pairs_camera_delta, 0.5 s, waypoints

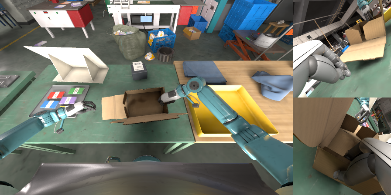R 112 39 605, -5 42 91, -100 4 -7, 3, tips 15 38 124, 20 55 125, 5 57 125. L -331 70 617, 54 16 83, -64 72 28, 0, tips 13 -55 119, 21 -43 122, 3 -49 124. Base. Head 0 54. Camera 1378, 0 -58 -81

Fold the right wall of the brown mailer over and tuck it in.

R: position x=+0 y=+0 z=+0 rotation rx=-0.1 ry=+0.0 rz=+0.0 grip=-3 thumb thumb_x=+5 thumb_y=+36 thumb_z=-20 index index_x=+0 index_y=-23 index_z=-12 middle middle_x=+0 middle_y=-14 middle_z=-7 | L: position x=-2 y=-12 z=+15 rotation rx=-20.2 ry=-0.1 rz=+0.2 grip=+9 thumb thumb_x=+2 thumb_y=+20 thumb_z=+5 index index_x=+1 index_y=-17 index_z=+3 middle middle_x=+1 middle_y=-10 middle_z=+0 | base forward=+0 left=+0 turn_left=+0.0 | head pan=-0.1 tilt=-0.1
